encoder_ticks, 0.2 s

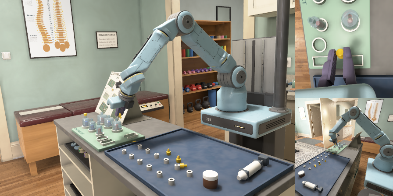R joints 7 45 3 91 -64 56 -82, 636 -152 124, 6 -54 -84, -99 -12 0, 14. Torso joints 520. Base. Camera 1108 762 373, -55 -81 -18, -82 57 -6
2127,2559,2083,3084,1324,2690,1116,14,520,0,0,2048

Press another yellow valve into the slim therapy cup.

2077,2605,1970,3067,1177,2636,1212,0,520,0,0,2048
